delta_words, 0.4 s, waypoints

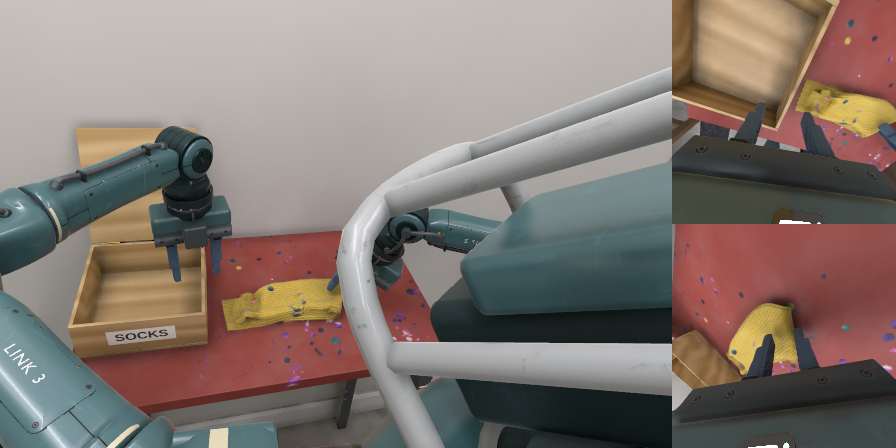R 76 596 618, -42 90 11, 88 43 -20, 28. L -171 510 550, 1 100 0, 92 -1 39, 50. Base. Camera 631, 6 58 81, 99 -11 0

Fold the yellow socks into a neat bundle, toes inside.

R right 14 up 15 near 3 tipnear 1 tipright 3 open 17 L right 53 down 2 away 19 cw 3 B500500500
